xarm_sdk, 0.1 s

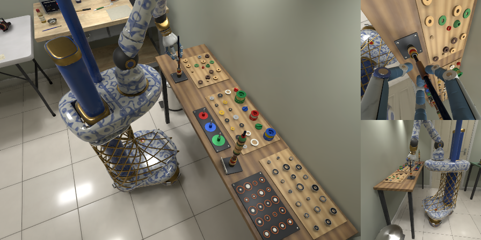R 404 72 936, 16 -37 -92, 40 -83 40, 26, tips 0 -28 146, 14 11 148, -15 7 148. Base. Camera -250 -774 1760, 37 46 -81, 77 -63 -1
arm.set_servo_cartesian([403.7, 72.1, 936.1, 156.3, 0.8, 25.2])
arm.set_gripper_position(154)
arm.move_thumb(0.0, -28.3, 146.4)
arm.move_index(14.0, 11.1, 148.1)
arm.move_middle(-15.0, 7.2, 148.1)
base.move(0.0, 0.0, 0.0)

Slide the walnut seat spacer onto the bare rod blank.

arm.set_servo_cartesian([403.3, 73.4, 906.4, 156.5, 0.6, 25.3])
arm.set_gripper_position(66)
arm.move_thumb(0.0, -27.9, 146.8)
arm.move_index(6.7, 8.8, 145.5)
arm.move_middle(-6.4, 6.1, 145.0)
